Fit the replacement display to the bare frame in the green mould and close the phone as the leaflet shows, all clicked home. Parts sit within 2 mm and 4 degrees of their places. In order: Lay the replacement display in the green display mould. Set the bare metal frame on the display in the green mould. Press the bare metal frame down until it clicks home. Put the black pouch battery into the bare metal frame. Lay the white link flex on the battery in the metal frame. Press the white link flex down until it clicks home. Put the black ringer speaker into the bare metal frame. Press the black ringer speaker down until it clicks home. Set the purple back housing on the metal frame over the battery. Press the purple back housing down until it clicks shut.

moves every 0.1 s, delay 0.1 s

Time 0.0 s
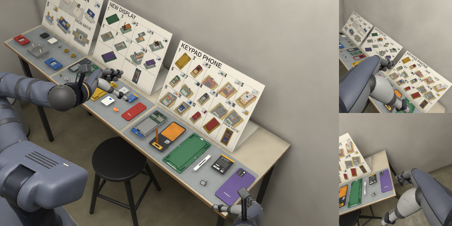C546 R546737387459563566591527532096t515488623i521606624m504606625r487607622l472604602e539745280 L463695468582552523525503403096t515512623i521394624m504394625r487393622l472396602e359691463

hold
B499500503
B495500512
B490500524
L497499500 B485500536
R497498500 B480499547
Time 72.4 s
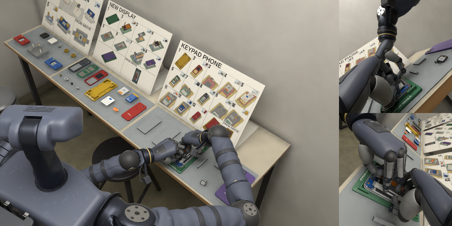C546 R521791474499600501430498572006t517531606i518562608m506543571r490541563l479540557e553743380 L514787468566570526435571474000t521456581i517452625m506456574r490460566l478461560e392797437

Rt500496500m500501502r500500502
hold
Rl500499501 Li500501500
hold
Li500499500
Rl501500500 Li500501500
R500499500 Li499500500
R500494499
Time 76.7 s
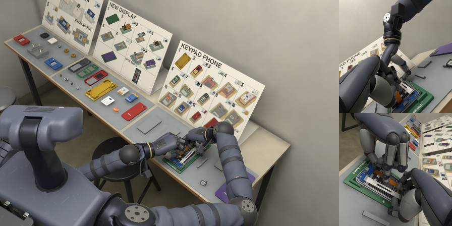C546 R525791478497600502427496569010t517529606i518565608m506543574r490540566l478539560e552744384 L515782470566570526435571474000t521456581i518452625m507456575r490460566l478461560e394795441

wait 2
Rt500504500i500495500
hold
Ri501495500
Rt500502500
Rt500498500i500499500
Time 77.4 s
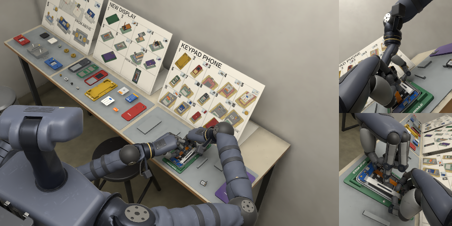C546 R525791478497600502427496569004t517533606i518561608m506543574r490540566l478539560e552744384 L515782470566570526435571474000t521456581i518452625m507456575r490460566l478461560e394795441

Rt501499499i500498499m500500498r500500498l501500499
Rt501499500i500499500m500500501r499500500l501500500
Rt500501500i500498500m500500499r500500499l500500499
Rt500502500i500499500m500500498r500501498l500501498
Rt500501500i500500499m500500501r500500501l500500501
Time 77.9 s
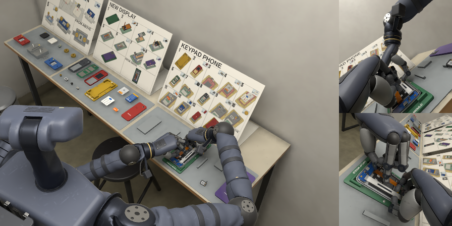C546 R525791478497600502427496569003t518533606i518558608m506543573r490540565l479539559e552744384 L515782470566570526435571474000t521456581i518452625m507456575r490460566l478461560e394795441

Rt500501500i500501500
hold
Ri500501501
Rt500495501i499506500
hold
Rt500496500
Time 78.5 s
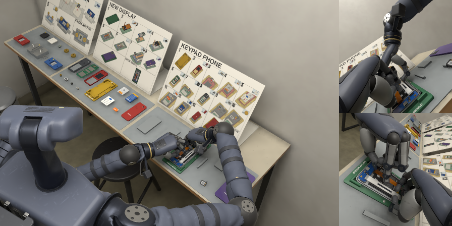C546 R525791478497600502427496569004t518533606i518561608m506543574r490540566l479539560e552744384 L515782470566570526435571474000t521456581i518452625m507456575r490460566l478461560e394795441

hold
hold
hold
R500492500
R500486496
R503488483500499499500
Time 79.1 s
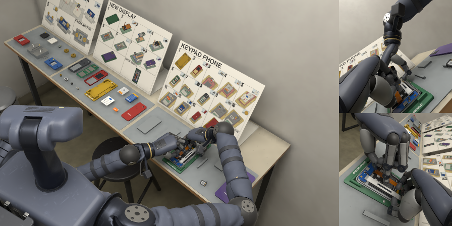C546 R525790478497600502427496569010t518529606i518565607m506543574r490540566l479539560e552743384 L515783470566570526435571474000t521456581i518452625m507456575r490460566l478461560e394795441

R507495468500497499500
R511501458499495499500e510493463
R511504453499494499500e509492460 L501500500
R511504452499495499500e507492457 L504502502
R510504454499495500500 L507503503
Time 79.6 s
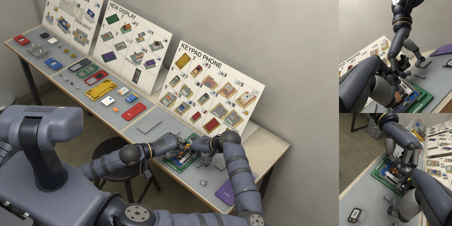C546 R529787460499600502423498564010t518529606i518565607m506543574r490540566l479539560e557740368 L515783470566570526435571474000t521456581i518452625m507456575r490460566l478461560e394795441

R509503463499496500500 L508503503
R506503474498497500500 L507502503
R503501487499498500500 L504502502
R501501496
R500500500
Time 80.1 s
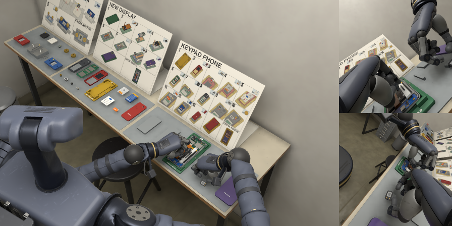C546 R533789443500600501419499559010t518529606i518565607m506543574r490540566l479539560e558737353 L519784472566570526435571474000t521456581i518452625m507456575r490460566l478461560e396795441

hold
R500501500t499495500i499504500
R499506498t499494500i499505500 L500505500
R498511497 L500510500
R498511497500501500500i500502500 L499512500
R499509498 L499512500
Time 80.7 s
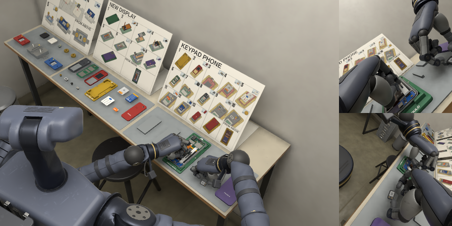C546 R532791442500600500419500559018t517524606i517570608m506543574r490540566l479539560e558737352 L519786472566570526435571474000t521456581i518452625m507456575r490460566l478461560e396795440

R499507500 L499513500
R500507501 L500516501i500502499
R501505501 Li500504499
Li500504499
L502505502
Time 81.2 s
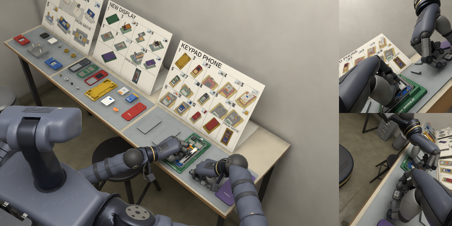C546 R532795441500600501420500559019t517523606i517570607m506543574r490540566l479539560e557739352 L518788471567569527436572474000t521455580i517447626m507456575r490460566l478461560e395796439

L502497502t499501501i501506498e502498507
L502491502i501507498
L501487501i501507498
Ri499501501 L500490500i500501500
Li500498501
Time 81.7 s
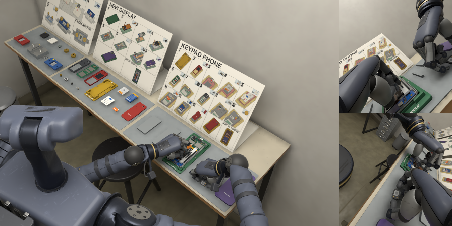C546 R532795441500600500420499559018t517523606i517570607m506543574r490540566l479539560e558739351 L518785472566571526435571474000t521456581i518455624m507456575r490460566l478461560e396795442

hold
hold
hold
Rt500504500i500496501
Rt500511500i501489500
Rt500502500i500498500m500500499r500500499l500500499
